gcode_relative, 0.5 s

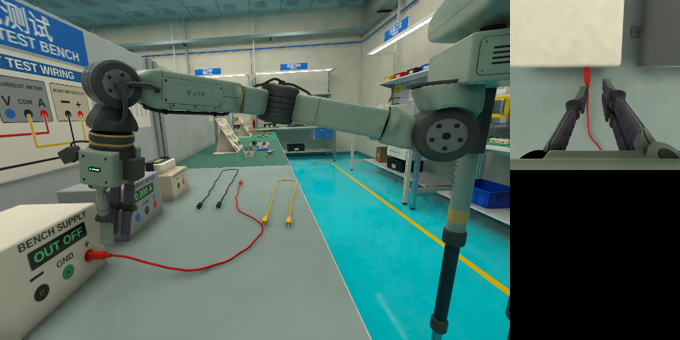R 808 338 82, 17 4 -98, 25 -97 1, 24. Base. Camera 441 621 265, 32 -92 -22, -95 -31 -5

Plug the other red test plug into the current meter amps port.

G91 G1 X-17.3 Y-108.2 Z15.5 A0.6 B-1.7 C-15.9 S24.2
